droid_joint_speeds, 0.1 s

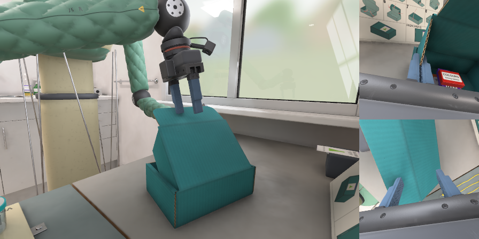R joints 40 18 -62 100 39 -91 -15, 698 83 960, 17 14 -98, 97 -20 14, 68. L joints -9 13 -10 97 15 -4 -5, 718 217 844, 97 -21 -13, -21 -98 0, 2. Torso joints 923. Base. Camera 988 -217 1004, -72 68 -17, 68 73 2

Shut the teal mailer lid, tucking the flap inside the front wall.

[-0.07, 0.01, -0.12, -0.01, -0.28, 0.17, 0.04, 0.38, 0.00, 0.00, 0.00, 0.00, 0.00, 0.00, 0.00, 1.00, 0.000, 0.000, 0.000, 0.00]
